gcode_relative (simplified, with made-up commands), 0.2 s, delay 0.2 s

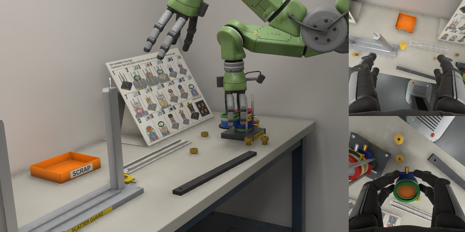R 464 -10 89, 0 -1 -100, -54 84 0, 26, tips 18 -21 146, 18 21 146, -18 33 147, -18 -34 146. L 468 322 348, 47 8 -88, 17 -98 0, 126, tips 18 74 147, 18 -74 147, -18 -74 147, -18 74 147. Base. Camera -246 1350 478, 55 -80 -23, -83 -56 -5

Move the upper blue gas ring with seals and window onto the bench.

T1 G91 G1 X-0.4 Y1.7 Z-25.3 A-0.3 B-0.1 C4.5 S11.6
